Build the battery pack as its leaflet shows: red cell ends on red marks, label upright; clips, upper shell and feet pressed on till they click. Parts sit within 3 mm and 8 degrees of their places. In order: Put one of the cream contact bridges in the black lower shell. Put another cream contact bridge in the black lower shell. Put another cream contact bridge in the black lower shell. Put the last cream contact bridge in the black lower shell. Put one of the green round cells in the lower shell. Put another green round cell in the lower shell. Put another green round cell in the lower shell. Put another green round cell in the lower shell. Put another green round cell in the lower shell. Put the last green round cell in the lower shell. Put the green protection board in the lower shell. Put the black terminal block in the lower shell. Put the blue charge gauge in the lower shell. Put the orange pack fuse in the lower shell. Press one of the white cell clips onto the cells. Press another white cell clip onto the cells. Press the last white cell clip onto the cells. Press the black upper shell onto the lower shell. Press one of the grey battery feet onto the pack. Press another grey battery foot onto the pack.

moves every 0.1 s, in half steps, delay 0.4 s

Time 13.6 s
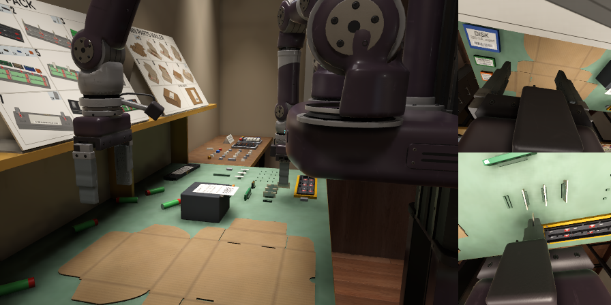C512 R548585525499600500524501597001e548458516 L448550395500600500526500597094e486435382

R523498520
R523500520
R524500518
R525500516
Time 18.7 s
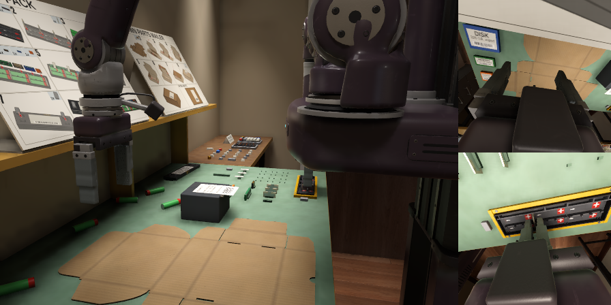C512 R569593542500600500523500597012e568466532 L448550395500600500526500597094e484434382

R395500501501500503500
R422508500
R451514499
R477510499
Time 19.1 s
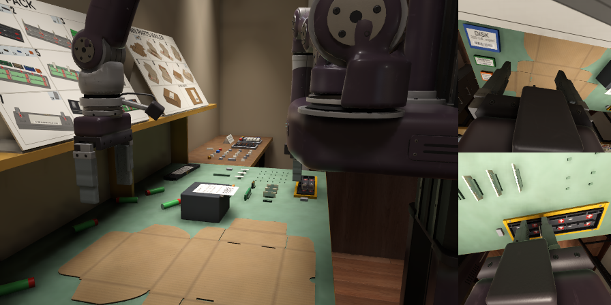C512 R557587542500600500523500597029e557461531 L449550395500600500526500597094e484434382

hold
hold
hold
R500506500500500500494
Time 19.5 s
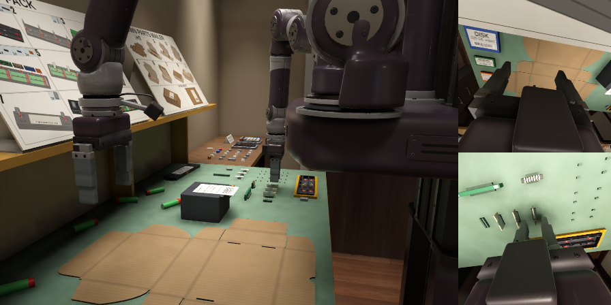C512 R540589543500600500523500597029e544463529 L448550395500600500526500597094e484434382

R500516500
R502518501
R502514501
R503508499
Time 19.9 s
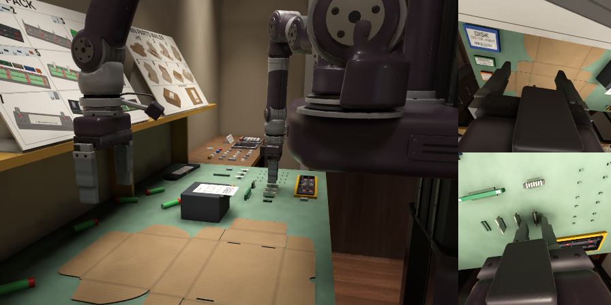C512 R539590543499600500523500597029e543464529 L448550395500600500526500597094e484434382

hold
hold
hold
R501496498500498500477
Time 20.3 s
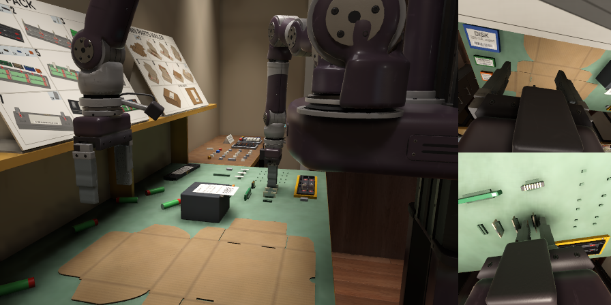C512 R539593544500600500523500597023e543467530 L448550395500600500526500597094e484434382

hold
R501498498
hold
hold
hold
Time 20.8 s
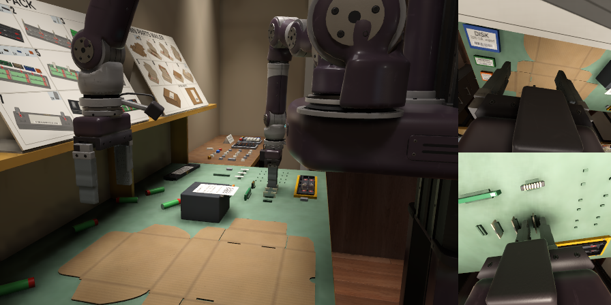C512 R539594544500600500523500597020e543468530 L448550395500600500526500597094e484434382

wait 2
R506488499
R512470503
R535464516
R569470530
R594482539
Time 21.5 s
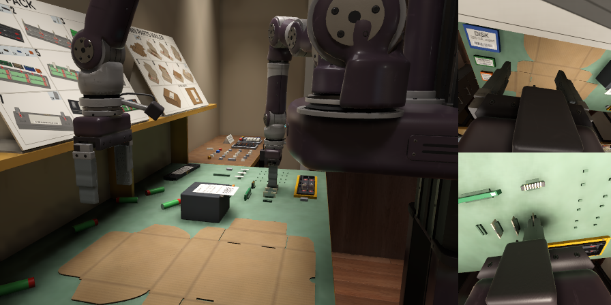C512 R539594544500600500523500597001e543468530 L448550395500600500526500597094e484434382

R602488542501502498500
R599494542
R592496538
R576502530
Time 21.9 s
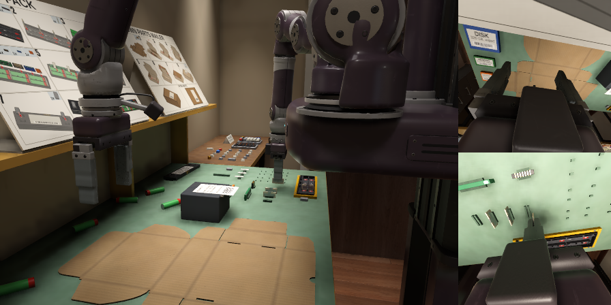C512 R546588547500600500523500597001e550463530 L448550395500600500526500597094e484434382

R552512519
R527512510
R512506503
R503500499
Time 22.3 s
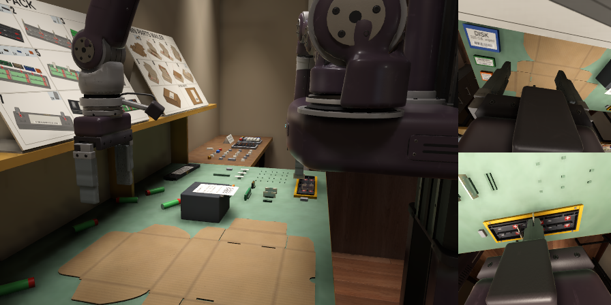C512 R566587556499600500523500597001e565464532 L449550395500600500526500597094e484434382

hold
hold
hold
hold
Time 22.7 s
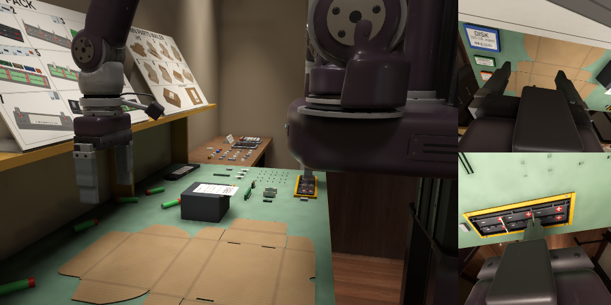C512 R573589559500600500523500597001e570467532 L448550395500600500526500597094e484434382

R501500498
R499504497
R499506497
R501504498
R504502498
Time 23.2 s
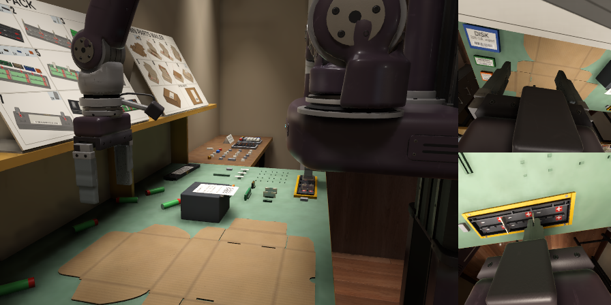C512 R573589559500600500523500597001e570467532 L448550395500600500526500597094e484434382

R505500496
R505504496
R501506498
R501510498
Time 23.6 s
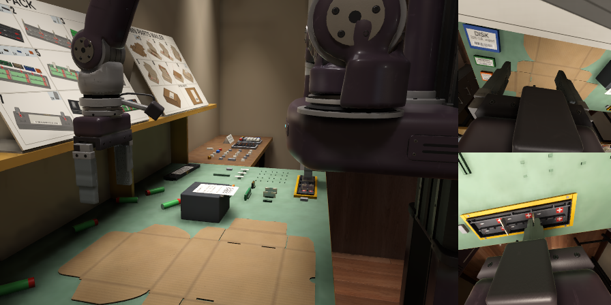C512 R573591559500600500523500597001e570468533 L448550395500600500526500597094e484434382

R501508498
R499504497
R499500497
hold
